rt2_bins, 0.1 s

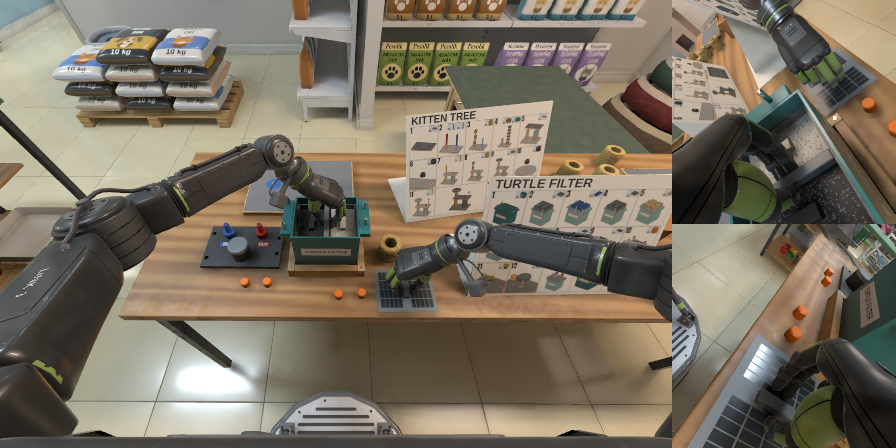R 411 -174 19, -1 0 -100, 0 100 0, 26, tips 15 26 124, 24 67 125, 6 67 126, -10 40 66, -22 39 59. L 534 21 127, 0 2 -100, 0 100 2, 7, tips 15 -35 124, 24 -57 125, 6 -57 126, -10 -43 56, -22 -42 51. Base. Head 0 52. Camera 99 -1 678, 61 0 -79, 0 -100 0

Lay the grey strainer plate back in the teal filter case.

0 128 128 128 128 128 128 217 128 128 128 128 128 128 128 128 128 128 128 128 128 128 128 128 128 128 128 128 128 255 128 133 129 128 126 128 128 125 129 128 128 128 128 128 128 128 128 128 128 128
